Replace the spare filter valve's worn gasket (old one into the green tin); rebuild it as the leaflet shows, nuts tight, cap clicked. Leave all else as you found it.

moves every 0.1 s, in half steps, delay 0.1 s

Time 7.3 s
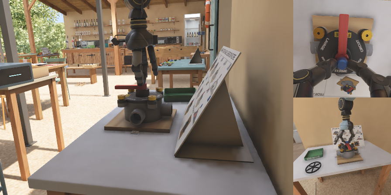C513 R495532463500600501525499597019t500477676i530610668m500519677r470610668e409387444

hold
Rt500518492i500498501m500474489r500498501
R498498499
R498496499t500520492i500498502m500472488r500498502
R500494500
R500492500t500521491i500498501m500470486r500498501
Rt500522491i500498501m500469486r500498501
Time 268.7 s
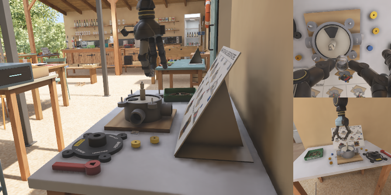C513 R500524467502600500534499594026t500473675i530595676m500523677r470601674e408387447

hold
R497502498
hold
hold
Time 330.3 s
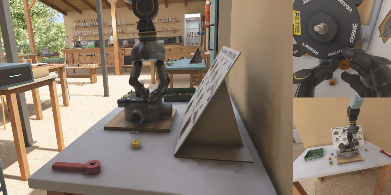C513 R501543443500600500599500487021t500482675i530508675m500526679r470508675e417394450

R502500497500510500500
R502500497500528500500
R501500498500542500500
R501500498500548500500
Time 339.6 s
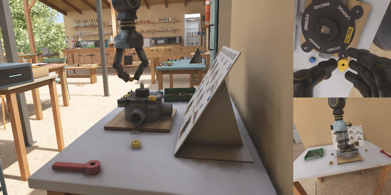C513 R484532481500600500400500501023t500478675i530518677m500524678r470518677e411392426

R499532502
R499528497
R499522497
R500512500
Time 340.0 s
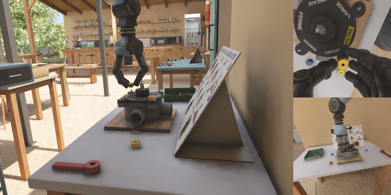C513 R484538482500600500400500501023t500478675i530518677m500524678r470518677e414394427

hold
R500500500
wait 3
R500502500
R500504500
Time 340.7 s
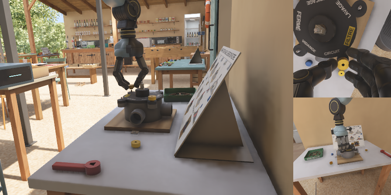C513 R484539482500600500400500501023t500478675i530518677m500524678r470518677e415395427

R500506500
R500506500
R500508500
R500508500
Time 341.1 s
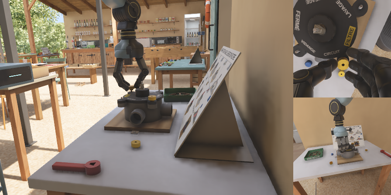C513 R484541482500600500400500501023t500478675i530518677m500524678r470518677e415395427

R498508499
R498508499
hold
R500500500
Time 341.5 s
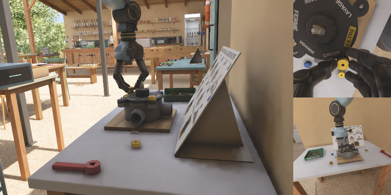C513 R484542482500600500400500501022t500478676i530518677m500523677r470518677e416396427

hold
hold
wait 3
R500500500500540500500
R499500497501580498500t500509497i500497499m500490497r500497499
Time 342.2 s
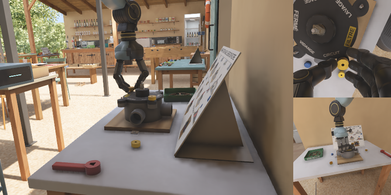C513 R484542482500600500400500501023t500478676i530518677m500524678r470518677e416396427

R499500497501602498500t500511496i500496499m500489497r500496499
R499500497500604500500
R499500497502606501500t500511496
R499500497500608500500m500488497
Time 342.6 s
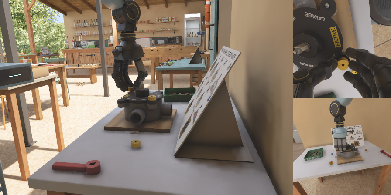C513 R484542481500600500420500560022t500479675i530515676m500524678r470515676e414393435

R498500499500608500500
R498500499500608500500
R498500499500608500500
R498500499500608500500
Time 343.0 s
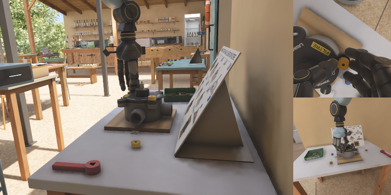C513 R483542481500600500483500599022t500479675i530514676m500524678r470514676e411389445

R499500502500608500500
R499500502500608500500
R499500502500608500500
R499500502500608500500
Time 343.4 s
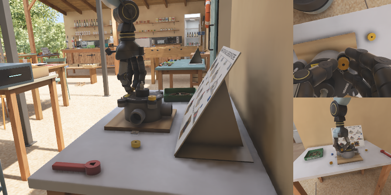C513 R483542481500600500556500583022t500479675i530514676m500524678r470514676e409388454

R499500502500608500500
R502500501500608500500
R502500501500608500500
R502500501500610500500
